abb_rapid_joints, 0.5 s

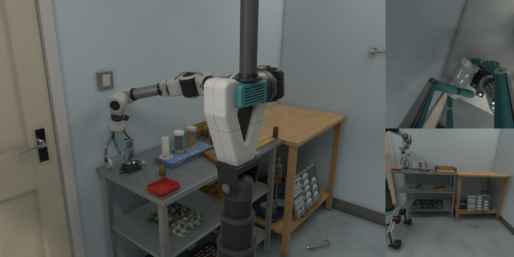R joints 85 5 -103 34 -94 64 44, 783 -19 879, 30 -5 -95, -94 17 -30, 117, tips 0 53 154, 61 35 201, -61 35 201. Torso joints 400. Base. Camera -605 840 1506, 67 -68 -30, -72 -69 -1
MoveAbsJ [85.4,4.6,-103.2,34.5,-94.3,64.4,44.1], vmax, fine, tool0;
g_MoveTo 117.1;
Set_thumb [0.0,53.0,154.1];
Set_index [61.4,35.2,200.9];
Set_middle [-61.4,35.4,201.0];
Set_torso [400.3];
Set_base [0.0,0.0,0.0];

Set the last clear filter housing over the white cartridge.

MoveAbsJ [86.4,8.8,-103.3,39.0,-94.4,64.6,44.4], vmax, fine, tool0;
g_MoveTo 115.8;
Set_thumb [0.0,52.9,154.1];
Set_index [60.2,34.8,201.0];
Set_middle [-60.1,34.9,201.1];
Set_base [0.0,0.2,0.0];
